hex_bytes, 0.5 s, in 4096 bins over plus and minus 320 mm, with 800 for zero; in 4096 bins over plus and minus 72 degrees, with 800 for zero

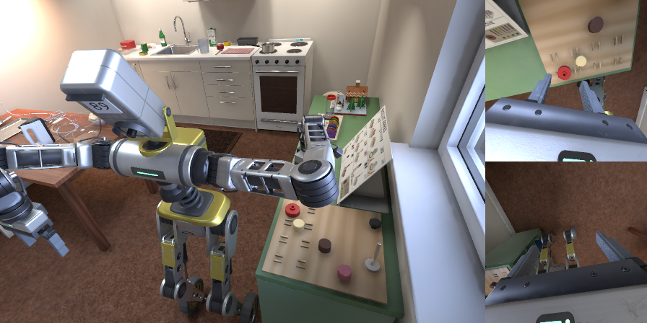R -564 525 423, 0 100 0, -95 0 32, 110. L 171 608 707, 0 100 0, -73 0 -68, 55. Base. Camera 831, -6 59 81, 100 10 0

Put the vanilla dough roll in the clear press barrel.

80080080080080080000080080080080080080080386B800800
